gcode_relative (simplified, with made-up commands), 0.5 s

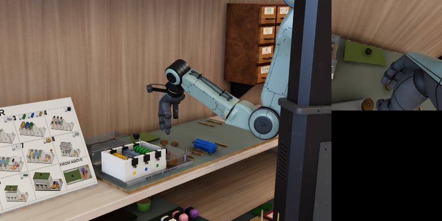R 460 321 116, 0 0 -100, 100 -5 0, 36, tips 20 29 149, 31 84 150, 8 84 150, -13 49 80. Base. Camera -1117 628 579, 95 -18 -24, -19 -98 1

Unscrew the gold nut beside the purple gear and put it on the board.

G91 G1 X-18.7 Y11.4 Z1.7 A0.4 B0.0 C-19.5 S36.3
